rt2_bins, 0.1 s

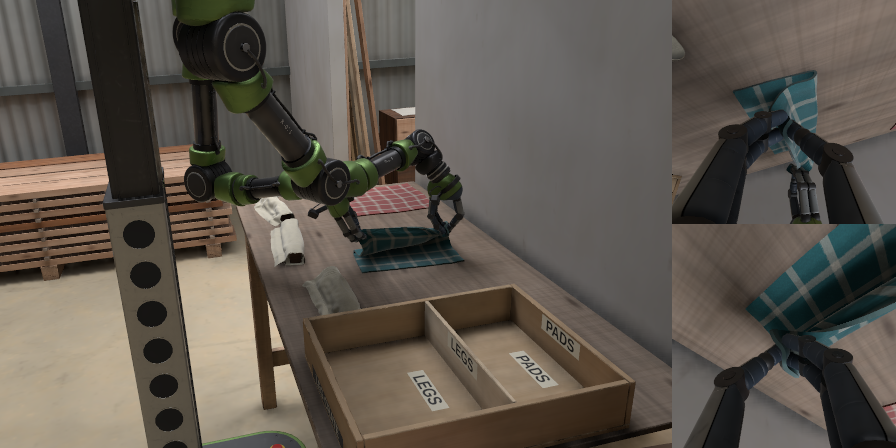R 650 51 85, 10 9 -99, -79 62 -2, 0, tips 0 -6 146, 12 6 147, -12 6 148. L 412 79 87, 48 5 -88, 33 91 24, 0, tips 0 7 147, 12 -5 148, -12 -7 147. Base. Camera -13 -1382 685, 23 91 -35, 97 -26 -4

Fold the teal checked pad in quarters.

0 128 125 126 128 129 132 255 128 128 128 128 128 128 128 128 128 127 125 125 130 128 125 255 128 128 128 128 128 128 128 128 128 128 128 128
